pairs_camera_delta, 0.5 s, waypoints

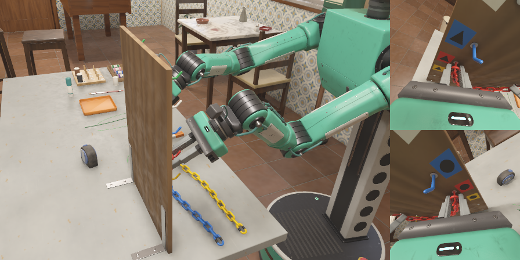R -154 -49 966, -68 70 -22, -40 -10 91, 20. L -53 67 776, -84 54 8, -41 -71 57, 20. Base. Camera 713, 4 -86 -51

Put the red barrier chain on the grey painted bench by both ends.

R: position x=+3 y=-3 z=+1 rotation rx=+0.3 ry=+0.7 rz=+0.5 grip=-20 | L: position x=+4 y=-3 z=+0 rotation rx=-0.1 ry=+0.0 rz=+0.1 grip=-20 | base forward=+0 left=+0 turn_left=+0.0
